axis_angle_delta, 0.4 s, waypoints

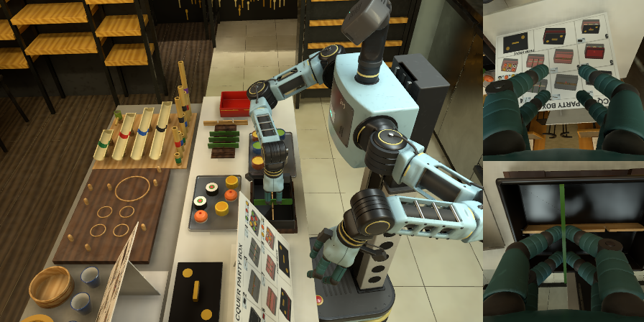R 332 62 883, 0 -1 -100, -15 -99 1, 0, tips 18 -7 130, 19 7 131, -19 8 130, -19 -6 131. L 298 481 1120, 32 -12 -94, 35 94 0, 34, tips 19 25 131, 19 -25 131, -19 -25 131, -19 25 131. Base. Camera 490 948 1898, -5 -73 -68, -99 11 -5

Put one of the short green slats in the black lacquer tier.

right position: 0.0 0.0 -2.8; rotation: -0.50 -0.01 -0.87 0.9; thumb: 0.0 1.6 -0.8; index: 0.0 -2.7 -1.5; middle: 0.0 -2.3 -1.3; ring: 0.0 2.5 -1.5
left position: 0.0 0.0 0.0; gripper: 3.4; thumb: 0.0 0.0 0.0; index: 0.0 0.0 0.0; middle: 0.0 0.0 0.0; ring: 0.0 0.0 0.0
base: 0.0 0.0 0.0
